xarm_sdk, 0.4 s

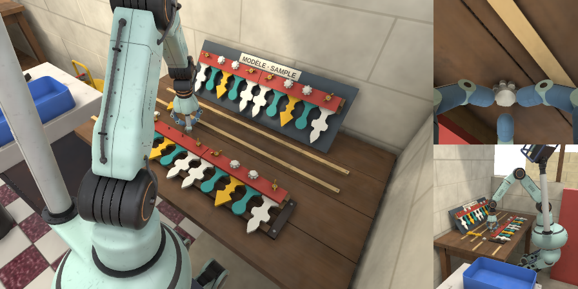R 379 216 19, -1 0 -100, 31 -95 0, 26, tips 0 -21 132, 18 10 133, -18 10 133. Base. Camera -145 -326 676, 55 43 -71, 60 -80 -2
arm.set_servo_cartesian([379.2, 216.3, 18.6, -179.9, 0.5, 18.1])
arm.set_gripper_position(156)
arm.move_thumb(0.0, -21.2, 132.3)
arm.move_index(18.2, 10.4, 132.5)
arm.move_middle(-18.3, 10.3, 132.6)
base.move(0.0, 0.0, 0.0)

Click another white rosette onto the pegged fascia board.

arm.set_servo_cartesian([379.9, 216.9, 10.1, -179.9, 0.4, 17.6])
arm.set_gripper_position(157)
arm.move_thumb(0.0, -21.3, 132.5)
arm.move_index(17.9, 10.4, 132.5)
arm.move_middle(-18.1, 10.3, 132.5)
base.move(0.1, 0.1, 0.0)
